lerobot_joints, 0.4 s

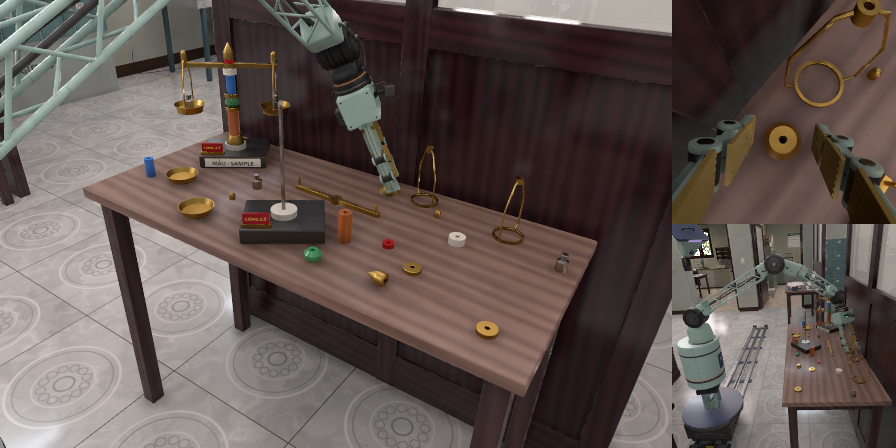R joints 8 57 68 -31 46 81, 1051 -263 805, 14 -39 -91, -93 -36 0, 68. Torso joints 11. Base. Camera -106 -638 1365, 79 35 -50, 42 -91 2
{"j1.pos": 7.6, "j2.pos": 57.5, "j3.pos": 68.2, "j4.pos": -30.5, "j5.pos": 46.5, "j6.pos": 81.2, "grip.pos": 39, "t1.pos": 11.2, "forward.pos": 0.0, "left.pos": 0.0, "turn_left.pos": 0.0}

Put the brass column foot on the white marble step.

{"j1.pos": 7.7, "j2.pos": 58.2, "j3.pos": 68.5, "j4.pos": -31.2, "j5.pos": 45.4, "j6.pos": 82.0, "grip.pos": 39, "t1.pos": 11.2, "forward.pos": 0.0, "left.pos": 0.2, "turn_left.pos": 0.0}
